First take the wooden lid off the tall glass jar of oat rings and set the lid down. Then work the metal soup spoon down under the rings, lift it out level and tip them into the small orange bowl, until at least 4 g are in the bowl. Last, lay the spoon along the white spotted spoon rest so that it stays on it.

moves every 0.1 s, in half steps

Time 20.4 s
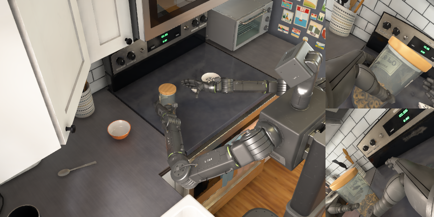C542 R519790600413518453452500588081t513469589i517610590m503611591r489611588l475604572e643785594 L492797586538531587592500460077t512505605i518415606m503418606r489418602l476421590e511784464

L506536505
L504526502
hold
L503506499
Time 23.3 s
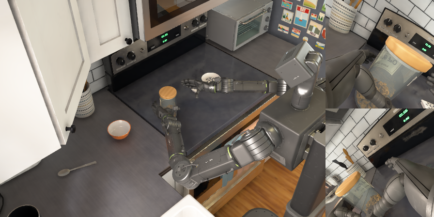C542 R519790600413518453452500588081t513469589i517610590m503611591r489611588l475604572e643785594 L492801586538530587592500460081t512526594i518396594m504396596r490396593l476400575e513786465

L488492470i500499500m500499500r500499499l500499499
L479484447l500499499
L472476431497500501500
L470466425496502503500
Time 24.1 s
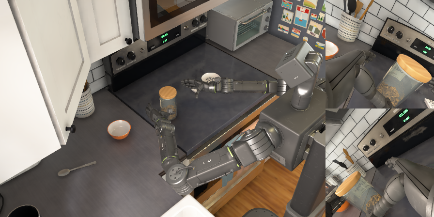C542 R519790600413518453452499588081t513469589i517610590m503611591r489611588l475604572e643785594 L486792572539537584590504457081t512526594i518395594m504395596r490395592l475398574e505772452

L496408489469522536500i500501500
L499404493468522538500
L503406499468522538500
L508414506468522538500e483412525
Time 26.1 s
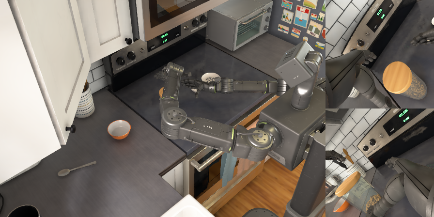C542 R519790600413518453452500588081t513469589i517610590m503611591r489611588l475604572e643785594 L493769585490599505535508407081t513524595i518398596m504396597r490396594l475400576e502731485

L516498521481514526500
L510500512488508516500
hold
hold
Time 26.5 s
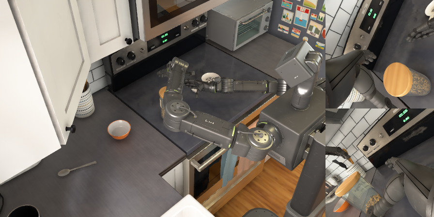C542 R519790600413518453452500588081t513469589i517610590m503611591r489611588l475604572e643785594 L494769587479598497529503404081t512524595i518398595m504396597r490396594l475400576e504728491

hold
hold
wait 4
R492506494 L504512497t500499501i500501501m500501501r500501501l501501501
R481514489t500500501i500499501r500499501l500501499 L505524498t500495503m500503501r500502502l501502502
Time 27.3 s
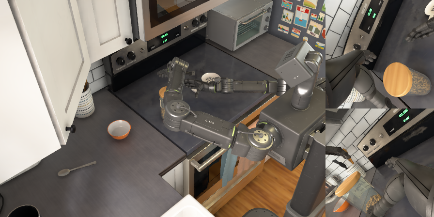C542 R518790600413518453452500588081t513469589i517610590m503611591r489611588l475604572e642785594 L494769587479598497529503404081t512524596i518398596m504397598r490397594l476401576e504728491

R462528482t500501501m500499501 L506542501t500498501m500503501l501501501
R450538475i500499501m501500500r500498501 L506552501t500496502i500502501r500502501l500502502
R439544470t500504503i500497502m500498501r500499501 L506556501t501485506i500508503m500505502
R435546468t500501502i500498501m500498502r500498501l500499501 L504550500t500499501i500500501m499500500
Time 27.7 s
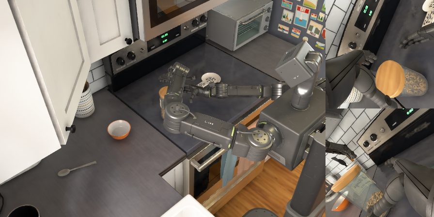C542 R511796597414517453452500588081t513471591i517608592m504610592r489609589l474604571e636788590 L495777588479598497529503404081t513514600i518403598m504401599r490399596l476403578e504732491

R436544467t500504503i500496502m500498501r500499501 L504538500t501488504i500506503m500504501
R441540467t500500501i500498501m500499501r500498502l501498502 L504526500t500508497i500497499m500498500
R446532469t500503502i500498502m500499501r500498502 L504516497
R451524472t500512507i500494504m500496502r500496503l501498503 L504508497i500497499m500498500
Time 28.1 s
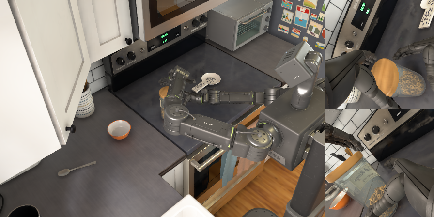C542 R501802592414517453452500588081t513474594i517605594m503608593r489607591l475602573e626791583 L495781588479598497529503404081t513519599i518401598m503400599r490399596l476403579e504734492

R455516474t500502501i500498502m500496503r500497502
R457512474t500505502i500497501m500498501r500497502l501498503
R464508478t500495497i500501500m500500501
R471504481t500502501i500498501m500499500
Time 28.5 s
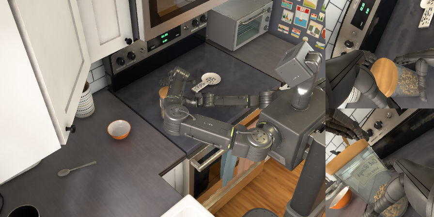C542 R495804588414518453452500588081t513477596i517602596m503605595r490604593l476599577e618792578 L495782588479598497529503404081t513521598i518401598m503400599r490399596l476403579e503735492

Rt500515507i500490505m500495502
Rt500498499i500501500m500499502
R499498497t500502501i500499501m500499501
Rt501512504i500493503m500496502r500494504l500496504 Lt500498501i500503502m500503502r500502502l500502502
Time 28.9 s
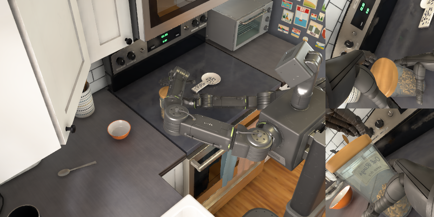C542 R493804587413518453452500588081t513481598i517599598m504603597r490603594l476599577e616791576 L495782588479598497529503404081t513521598i518401598m503400599r490399596l476403579e503735492

Rt502528508i500484506m500491503 Lt500491505i500509505m500508505r500508505l500507506
Rt500493497i501502500m500500501r500499501l500498501 Lt500488506i500512507m500512506r500512506l500510508
Rm500497503r500497502l500496503 Li500512505m500512504r500513504l500509506
Rm500493506r500492505l500492506 Lt500491503i500499500m500512502r500511502l501510505
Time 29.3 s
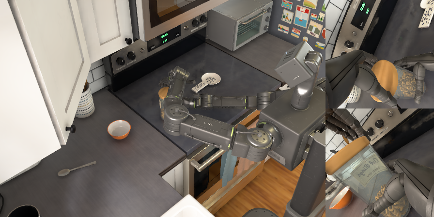C542 R493804587413518453452500588081t513481599i518598599m504598600r490598597l477592583e615791576 L495782588479598497529503404081t513511603i518412604m503412605r490413602l476413586e503735492

Ri500503498m500489506r500489506l500489507 Lt500495501i500495497m500512500r500510501l501507504
Rm500489504r500488504l500489506 Lt500491503i500503501m500501501r500502500l500501501
Rm500489501r500488501l500491504 Lt500473504i500514504m500505501r500502501
Rm500488500r500488500l500498501 Lt501454501i499523505m500510501
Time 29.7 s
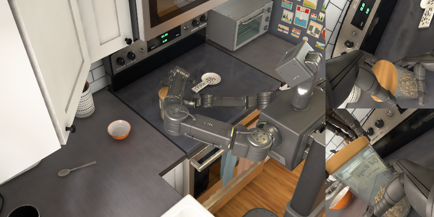C542 R493804587413518453452500588081t513477597i518599598m504583605r490583602l476581589e616791576 L495782588479598497529503404081t513508604i518413604m503413606r489414602l476416588e503735492

Rt500511505i500494503m500498501r500503500l500505497 Lt501452498i499522503m500515500r501508501
Rt501527509i499486506m500495501 Lt501450497i499525504m501520499r501509501l500501500
Rt502542507i499478506m500490500l500503498 Lt501452497i499526504l500503502
Rt502538503i499481504m500488500r500497501l500504498 Lt500452497i498527504
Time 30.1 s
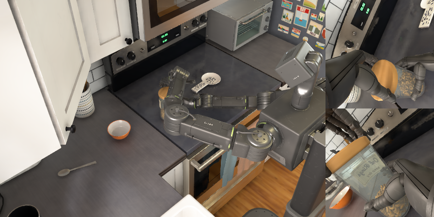C542 R493804587413518453452499588077t513496604i517586603m504585605r490587602l477586587e616791576 L495781588479598497529503404081t513506605i519412605m503413605r489414602l476418589e503735492

Rt502533500i500482503m500479498r500494501
Rt502545497i500471503m500467495
Rl500499500
Rm500469495
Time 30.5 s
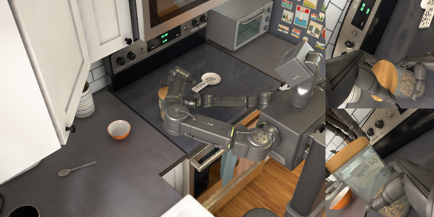C542 R493804588413517453452499588076t511495604i518584605m504583606r490584603l477587586e616792575 L495781588479598497529503404081t513506605i518412605m503413605r488415602l476419589e503735492

R501498498498500499500t504548496i499474502m500471495
Ri499475502l500502499 Lt499452497r503509501
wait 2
Rt505548497 L503498499
L503492499
L504486500
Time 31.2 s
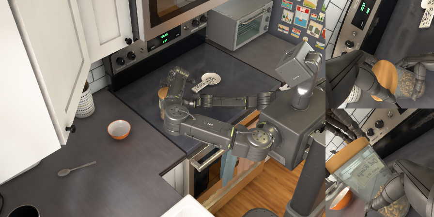C542 R493804587413517453453499588076t512494604i517584605m503582606r489584603l477589585e615792575 L495781588479598497529503404081t512506605i518412605m503413605r489415602l476419589e503735492

L504478500
L505466498
L504454495e503476499
L498448481
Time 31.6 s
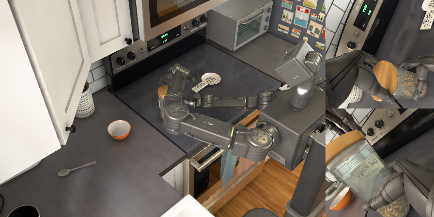C542 R493804587413517453453500588076t515494604i517584605m503582606r489583603l477589585e616792575 L495778588479598497529503404080t511505605i518413605m503413605r490418602l476419589e504733491

R504500497 L488454461500496500500
L474470430500492500500
L461484401500488500500t502453497i497526503m502521499r501507501
Rt500548497m501472496r500498500 L454502384500486500500
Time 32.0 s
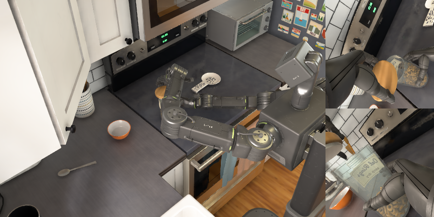C542 R493804587413517453452500588076t515494604i517584605m503582606r489583603l477589585e616792576 L491772578479598496532504405080t512505605i518413605m503413605r490418602l476419589e501730484

L452518379500486500500e477508391
L455538382498486499500
L458554390498488499500
L461574398498490499500
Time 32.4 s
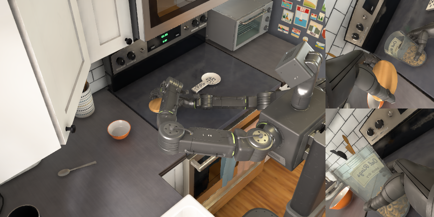C542 R493804587413517453452500588076t514494604i517584605m504582606r489583603l477589585e616792576 L484778560479598495539504408080t512505605i518413605m503413605r490418602l476419589e498732467

L464588405498490499500
Rt499547497i499476502r500497500 L465598407498490499500
L468604411498490499500
L467604413498492499500
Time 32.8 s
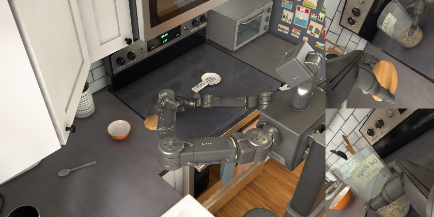C542 R493804587413517453452500588076t513494604i517584605m504582606r489583603l477589585e616792576 L478793546480598494543503410080t512505605i518413605m503413605r490418602l476419589e498739454

L468604415499492502500
Rr501496501 L472596424499492502500e509528449
L479588438e508522466
L487572458
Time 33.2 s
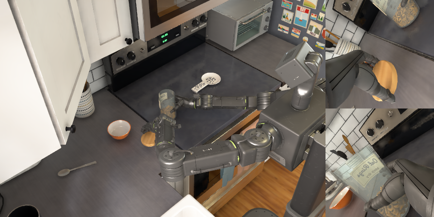C542 R493804587413517453452500588076t513494604i517584605m504582606r490583603l477589585e616792576 L474808535480598493547503412080t512505605i518413605m503413605r490418602l476419589e500744445

L493560474
L497550488500498500500
L501544494
L501538498
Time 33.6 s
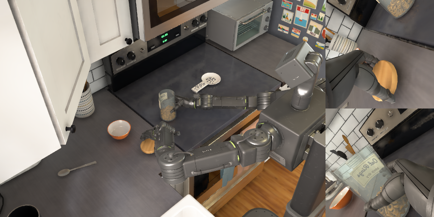C542 R493804587413517453452500588076t513494604i517584605m504582606r490583603l477589585e616792576 L473816532480598492548503412080t512505605i518413605m503413605r490418602l476419589e500746445

L503530499
hold
hold
hold
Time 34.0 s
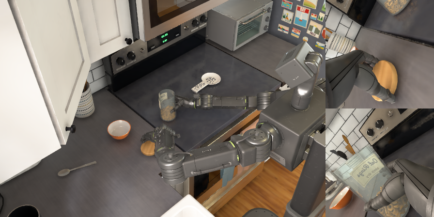C542 R493804587413517453452500588076t513494604i517584605m504582606r490583603l477589585e616792576 L473819532480598493548503412080t512505605i518413605m503413605r490418602l476419589e500748445

hold
Lt502454497m502522499r500506501
Lt501465500i498519503m502517500r500505501
Lt500488502i499506502m501506501r500502500
Rt500546498i500476502 L503500499t499501500i500499500m500499500r500499500
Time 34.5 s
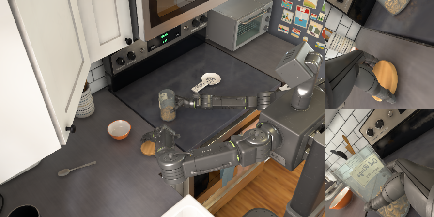C542 R493804587413517453452500588076t513494604i517584605m504582606r490583603l477589585e616792576 L473819532480598493548503412081t513506605i518412605m503412606r490418602l476419589e500748445

Lm500499500r500498500l500499499
Lt500501500i500499500m500498500r500497500l500498499
Li500498499m500498499r500496500l500497499
Lt500504498i500495497m500494497r500492499l500494497
